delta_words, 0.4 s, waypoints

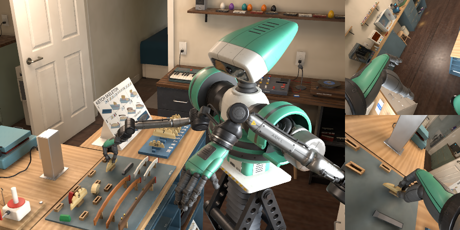R -307 1014 1688, 0 100 0, -94 0 33, 4, tips 15 36 125, 24 54 126, 7 55 126, -10 40 66, -22 39 59. L 59 588 819, 1 100 0, 82 -1 57, 96, tips 15 12 123, 21 -106 124, 4 -106 125, -12 -107 122, -28 -104 102. Base. Camera 1074, 0 42 91, 100 1 0

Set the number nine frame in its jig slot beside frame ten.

R up 3 close 4t501512495i499495497m499494497r500500495l501501496 L right 0 B500500500
